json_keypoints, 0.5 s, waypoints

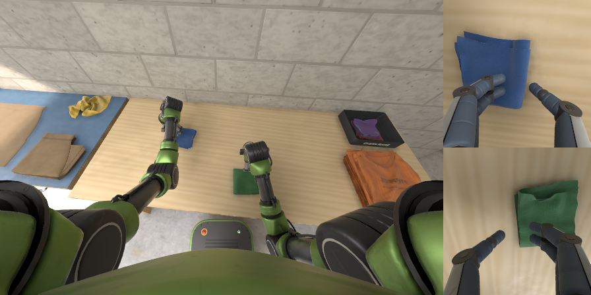R 439 -130 66, -5 0 -100, -100 1 5, 39, tips 0 -29 146, 12 27 147, -12 27 146. L 662 292 45, -1 -6 -100, 17 98 -6, 39, tips 0 29 146, 12 -28 147, -12 -27 147. Base. Head 0 58. Camera 103 0 771, 53 0 -85, 0 -100 0
{"right": {"points": [445.3, -130.1, 185.9, 468.5, -130.1, 64.5, 409.4, -129.7, 67.6], "thumb": [0.0, -28.8, 146.0], "index": [11.5, 27.5, 146.6], "middle": [-11.5, 27.5, 146.4]}, "left": {"points": [663.2, 299.1, 164.8, 667.3, 321.3, 43.3, 657.0, 263.2, 46.7], "thumb": [0.0, 28.7, 145.9], "index": [11.5, -27.7, 147.1], "middle": [-11.5, -27.2, 146.6]}, "base": [0.0, 0.0, 0.000], "head": [0.000, 1.011]}

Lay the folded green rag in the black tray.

{"right": {"points": [424.7, -130.2, 164.3, 447.7, -130.2, 42.8, 388.6, -129.9, 46.0], "thumb": [0.0, -29.4, 145.3], "index": [11.5, 28.2, 146.6], "middle": [-11.5, 27.7, 146.4]}, "left": {"points": [663.3, 299.3, 159.8, 667.5, 321.5, 38.3, 657.2, 263.6, 41.7], "thumb": [0.0, 28.0, 145.9], "index": [11.5, -27.0, 147.0], "middle": [-11.5, -27.0, 146.5]}, "base": [0.0, -0.1, 0.000]}
